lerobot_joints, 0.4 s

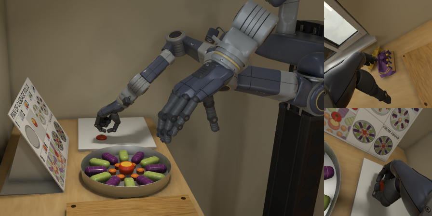R joints 71 93 -115 99 45 -50 82, 505 -401 60, 3 -2 -100, 87 -49 4, 0, tips 18 36 107, 19 53 108, 6 44 75, -10 40 66, -21 39 59. L joints -7 105 62 66 -60 -101 -51, 580 379 387, 0 0 -100, -100 0 0, 96, tips 15 12 123, 21 -106 124, 4 -106 125, -13 -107 122, -28 -104 102. Torso joints 549. Base. Camera 945 1009 675, -41 -85 -32, -91 42 5
{"right_j1.pos": 71.1, "right_j2.pos": 92.7, "right_j3.pos": -115.3, "right_j4.pos": 99.5, "right_j5.pos": 44.6, "right_j6.pos": -50.2, "right_j7.pos": 82.1, "right_grip.pos": 0, "right_thumb_x.pos": 17.6, "right_thumb_y.pos": 36.3, "right_thumb_z.pos": 106.6, "right_index_x.pos": 19.4, "right_index_y.pos": 53.4, "right_index_z.pos": 108.1, "right_middle_x.pos": 6.5, "right_middle_y.pos": 43.6, "right_middle_z.pos": 74.6, "right_ring_x.pos": -10.0, "right_ring_y.pos": 40.0, "right_ring_z.pos": 65.9, "right_little_x.pos": -21.2, "right_little_y.pos": 38.7, "right_little_z.pos": 59.1, "left_j1.pos": -7.1, "left_j2.pos": 105.2, "left_j3.pos": 61.7, "left_j4.pos": 66.0, "left_j5.pos": -60.2, "left_j6.pos": -101.0, "left_j7.pos": -51.1, "left_grip.pos": 100, "left_thumb_x.pos": 15.1, "left_thumb_y.pos": 12.0, "left_thumb_z.pos": 123.1, "left_index_x.pos": 21.1, "left_index_y.pos": -105.7, "left_index_z.pos": 124.2, "left_middle_x.pos": 4.0, "left_middle_y.pos": -106.2, "left_middle_z.pos": 125.3, "left_ring_x.pos": -12.5, "left_ring_y.pos": -106.9, "left_ring_z.pos": 121.5, "left_little_x.pos": -28.1, "left_little_y.pos": -104.4, "left_little_z.pos": 102.2, "t1.pos": 549.1, "forward.pos": 0.0, "left.pos": 0.0, "turn_left.pos": 0.0}

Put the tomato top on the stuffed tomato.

{"right_j1.pos": 74.5, "right_j2.pos": 95.3, "right_j3.pos": -114.3, "right_j4.pos": 97.5, "right_j5.pos": 50.0, "right_j6.pos": -46.5, "right_j7.pos": 75.5, "right_grip.pos": 34, "right_thumb_x.pos": 15.8, "right_thumb_y.pos": 14.1, "right_thumb_z.pos": 108.3, "right_index_x.pos": 15.6, "right_index_y.pos": 79.3, "right_index_z.pos": 109.7, "right_middle_x.pos": 6.4, "right_middle_y.pos": 43.7, "right_middle_z.pos": 74.7, "right_ring_x.pos": -10.1, "right_ring_y.pos": 40.0, "right_ring_z.pos": 66.0, "right_little_x.pos": -20.9, "right_little_y.pos": 38.8, "right_little_z.pos": 59.1, "left_j1.pos": -7.2, "left_j2.pos": 105.2, "left_j3.pos": 61.7, "left_j4.pos": 66.0, "left_j5.pos": -60.2, "left_j6.pos": -101.0, "left_j7.pos": -51.1, "left_grip.pos": 100, "left_thumb_x.pos": 15.1, "left_thumb_y.pos": 12.0, "left_thumb_z.pos": 123.1, "left_index_x.pos": 21.1, "left_index_y.pos": -105.7, "left_index_z.pos": 124.2, "left_middle_x.pos": 4.0, "left_middle_y.pos": -106.2, "left_middle_z.pos": 125.3, "left_ring_x.pos": -12.5, "left_ring_y.pos": -106.9, "left_ring_z.pos": 121.5, "left_little_x.pos": -28.1, "left_little_y.pos": -104.4, "left_little_z.pos": 102.2, "t1.pos": 549.2, "forward.pos": 0.0, "left.pos": 0.0, "turn_left.pos": 0.0}
